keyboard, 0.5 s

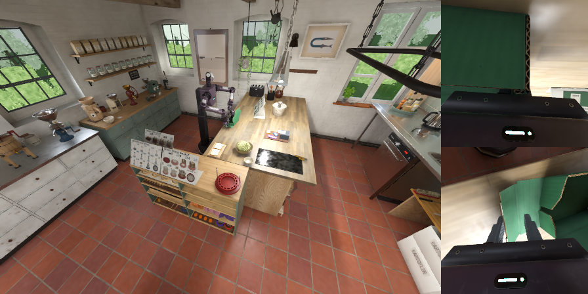R 70 1180 1925, 20 92 34, 45 -40 80, 36. L 246 1200 2174, 60 73 -33, 48 0 88, 9. Base. Camera 1226, -2 64 77, 100 2 0

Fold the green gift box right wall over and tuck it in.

R> d3 r1 w3 i1 x36 L> d1 f9 s1 k1 l1 x9
